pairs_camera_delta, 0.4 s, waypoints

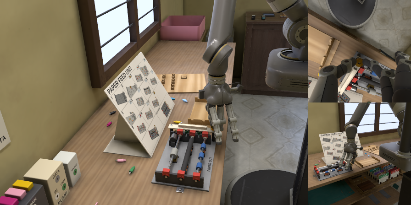R 232 85 1125, 7 90 43, 20 41 -89, 16, tips 0 -21 174, 30 106 171, 0 19 177, -30 105 171. Base. Camera 686, -6 -88 -46

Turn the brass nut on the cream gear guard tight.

position x=-5 y=+1 z=+0 rotation rx=+0.3 ry=+6.8 rz=+4.0 grip=-15 thumb thumb_x=+0 thumb_y=+25 thumb_z=-12 index index_x=+0 index_y=-7 index_z=+3 middle middle_x=+0 middle_y=-39 middle_z=-22 ring ring_x=+0 ring_y=-9 ring_z=+5 | base forward=+0 left=+0 turn_left=+0.0
